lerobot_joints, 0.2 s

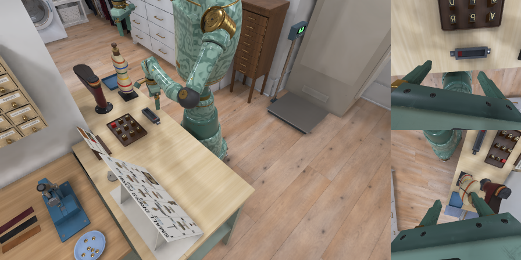R joints 126 53 -116 124 136 -96 135, 360 -228 1217, 1 0 -100, 66 75 1, 71. L joints 45 31 -75 116 85 -118 118, 327 101 960, 6 0 -100, 2 -100 0, 110. Torso joints 477. Base. Camera 480 1032 1722, -26 -62 -74, -92 39 0
{"right_j1.pos": 126.0, "right_j2.pos": 53.2, "right_j3.pos": -116.4, "right_j4.pos": 124.3, "right_j5.pos": 136.2, "right_j6.pos": -96.3, "right_j7.pos": 135.3, "right_grip.pos": 65, "left_j1.pos": 45.0, "left_j2.pos": 30.9, "left_j3.pos": -75.2, "left_j4.pos": 116.2, "left_j5.pos": 85.2, "left_j6.pos": -117.6, "left_j7.pos": 118.2, "left_grip.pos": 100, "t1.pos": 477.4, "forward.pos": 0.0, "left.pos": 0.0, "turn_left.pos": 0.0}

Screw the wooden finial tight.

{"right_j1.pos": 126.9, "right_j2.pos": 54.0, "right_j3.pos": -116.7, "right_j4.pos": 126.0, "right_j5.pos": 137.0, "right_j6.pos": -96.7, "right_j7.pos": 136.2, "right_grip.pos": 65, "left_j1.pos": 45.0, "left_j2.pos": 30.8, "left_j3.pos": -75.2, "left_j4.pos": 116.1, "left_j5.pos": 85.2, "left_j6.pos": -117.6, "left_j7.pos": 118.2, "left_grip.pos": 100, "t1.pos": 477.4, "forward.pos": 0.0, "left.pos": 0.0, "turn_left.pos": 0.0}
